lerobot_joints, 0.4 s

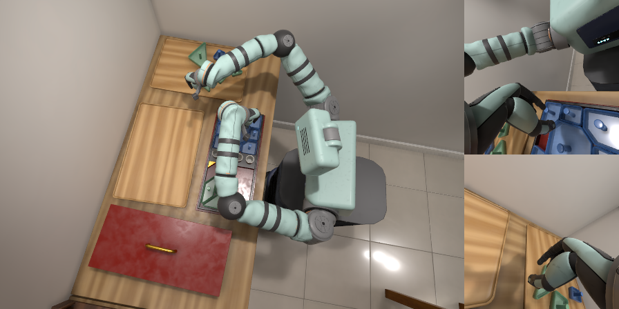R joints 145 63 -109 85 116 -96 112, 680 -230 127, 0 0 -100, 82 -57 -1, 13, tips 13 21 104, 13 57 106, 6 36 62. L joints 125 30 -62 84 156 -93 -15, 425 -123 123, 0 0 -100, 62 78 0, 14, tips 12 -21 105, 13 -58 105, 5 -37 62. Torso joints 74. Base. Camera 452 301 978, 3 -31 -95, -98 -18 3
{"right_j1.pos": 144.7, "right_j2.pos": 63.2, "right_j3.pos": -108.7, "right_j4.pos": 84.7, "right_j5.pos": 116.2, "right_j6.pos": -96.4, "right_j7.pos": 111.5, "right_grip.pos": 16, "right_thumb_x.pos": 12.7, "right_thumb_y.pos": 21.2, "right_thumb_z.pos": 104.3, "right_index_x.pos": 12.7, "right_index_y.pos": 57.4, "right_index_z.pos": 105.7, "right_middle_x.pos": 5.7, "right_middle_y.pos": 36.4, "right_middle_z.pos": 61.7, "left_j1.pos": 124.9, "left_j2.pos": 30.0, "left_j3.pos": -62.2, "left_j4.pos": 84.4, "left_j5.pos": 155.8, "left_j6.pos": -92.9, "left_j7.pos": -14.7, "left_grip.pos": 17, "left_thumb_x.pos": 12.4, "left_thumb_y.pos": -20.9, "left_thumb_z.pos": 104.5, "left_index_x.pos": 13.0, "left_index_y.pos": -58.2, "left_index_z.pos": 105.0, "left_middle_x.pos": 5.0, "left_middle_y.pos": -36.7, "left_middle_z.pos": 61.9, "t1.pos": 73.6, "forward.pos": 0.0, "left.pos": 0.0, "turn_left.pos": 0.0}

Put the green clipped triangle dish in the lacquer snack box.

{"right_j1.pos": 144.6, "right_j2.pos": 64.4, "right_j3.pos": -108.6, "right_j4.pos": 85.1, "right_j5.pos": 115.8, "right_j6.pos": -96.2, "right_j7.pos": 110.8, "right_grip.pos": 16, "right_thumb_x.pos": 12.8, "right_thumb_y.pos": 20.8, "right_thumb_z.pos": 104.3, "right_index_x.pos": 12.5, "right_index_y.pos": 57.4, "right_index_z.pos": 105.7, "right_middle_x.pos": 5.7, "right_middle_y.pos": 36.6, "right_middle_z.pos": 61.0, "left_j1.pos": 124.8, "left_j2.pos": 32.2, "left_j3.pos": -62.3, "left_j4.pos": 86.5, "left_j5.pos": 154.8, "left_j6.pos": -91.3, "left_j7.pos": -12.6, "left_grip.pos": 17, "left_thumb_x.pos": 12.6, "left_thumb_y.pos": -21.1, "left_thumb_z.pos": 104.6, "left_index_x.pos": 12.9, "left_index_y.pos": -58.0, "left_index_z.pos": 105.0, "left_middle_x.pos": 4.8, "left_middle_y.pos": -36.8, "left_middle_z.pos": 61.9, "t1.pos": 73.6, "forward.pos": 0.1, "left.pos": 0.2, "turn_left.pos": 0.0}
